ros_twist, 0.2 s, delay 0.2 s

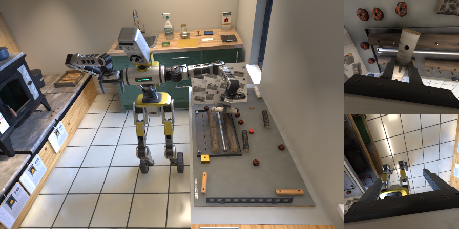R 303 -157 337, 0 0 -100, 0 -100 0, 110. L 281 535 143, -16 -17 -97, 96 -25 -12, 33. Base. Camera 1505 333 1037, -80 -9 -60, -5 99 -9

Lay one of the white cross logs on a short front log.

right_twist: {linear: {x: 0.000, y: 0.000, z: 0.000}, angular: {x: 0.00, y: 0.00, z: 0.00}}
right_gripper: {position: 0.110}
left_twist: {linear: {x: 0.008, y: -0.011, z: -0.093}, angular: {x: -0.03, y: 0.02, z: 0.05}}
left_gripper: {position: 0.000}
cmd_vel: {linear: {x: 0.000, y: 0.000}, angular: {z: 0.00}}
